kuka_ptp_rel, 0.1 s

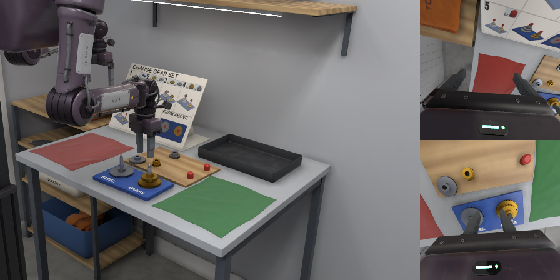R joints -18 2 -6 105 -5 -87 26, 353 -189 104, 0 0 -100, -25 -97 0, 44. L joints 31 -3 8 70 -34 -102 28, 590 212 231, 0 0 -100, 0 -100 0, 110. Torso joints 945. Base. Camera -752 -1012 674, 83 44 -36, 48 -87 5

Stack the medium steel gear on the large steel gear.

R: PTP_REL {A1 3.43, A2 -0.12, A3 -2.78, A4 -3.93, A5 1.06, A6 0.59, A7 1.61}
L: PTP_REL {A1 -0.11, A2 -0.05, A3 0.05, A4 0.20, A5 -0.04, A6 -0.08, A7 -0.01}
